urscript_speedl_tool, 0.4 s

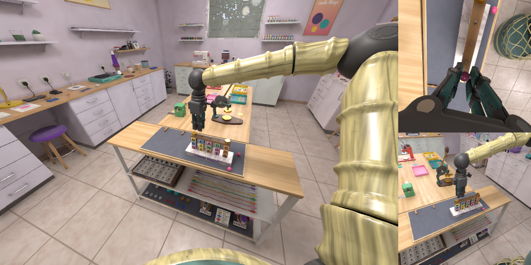R -3 379 583, 0 100 0, -45 0 -89, 18. Base. Head -12 36. Camera 578, 0 59 81, 100 0 0

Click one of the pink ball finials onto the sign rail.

speedl(in_tool([0.011, 0.004, 0.028, 0.01, -0.01, -0.16]), a=5)
rq_move(254)
set_base([0.000, 0.000, 0.000])
set_head([0.00, 0.00])
